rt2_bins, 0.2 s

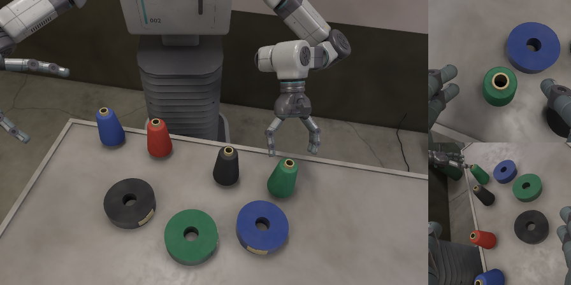R 615 -243 388, 11 78 -62, 80 -43 -41, 126, tips 0 -75 146, 12 74 147, -12 74 147. L 584 306 183, 62 6 -79, 9 -100 0, 92, tips 0 55 145, 12 -54 147, -12 -54 147. Camera 1058 57 814, -62 6 -78, 5 100 3

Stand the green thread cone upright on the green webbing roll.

0 128 128 128 128 128 128 0 128 128 128 128 128 128 128 128 128 131 129 112 128 128 128 96 128 119 128 128 134 128 128 134 128
